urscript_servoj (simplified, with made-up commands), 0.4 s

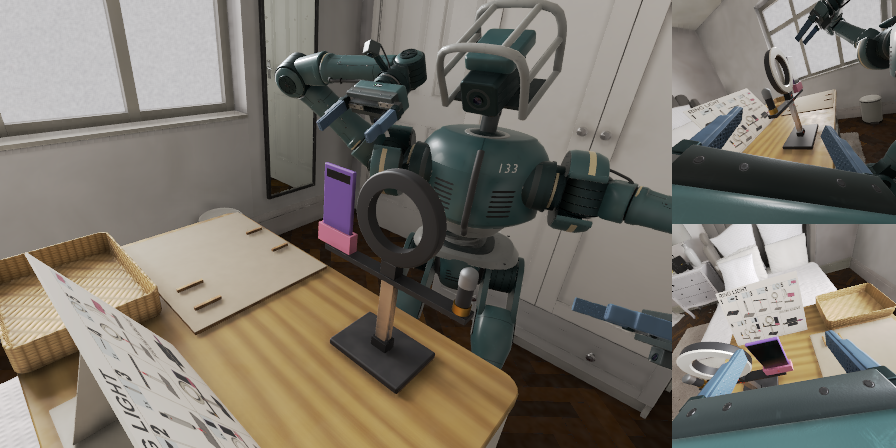R joints 160 52 -98 135 -90 103 93, 347 -228 1174, 84 -30 -45, -34 -94 -2, 110. L joints 95 70 -105 93 11 67 -136, 460 211 1004, 4 -100 9, -84 -8 -53, 110. Torso joints 261. Base. Camera 995 42 1334, -82 -35 -45, -42 91 4
right: servoj([2.7848, 0.9022, -1.7058, 2.3567, -1.5649, 1.7923, 1.6245])
right: rq_move(0)
left: servoj([1.6591, 1.2274, -1.8398, 1.6315, 0.2004, 1.1612, -2.3805])
left: rq_move(0)
set_torso([0.261])
set_base([0.000, 0.000, 0.0000])

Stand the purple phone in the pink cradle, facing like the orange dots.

halt
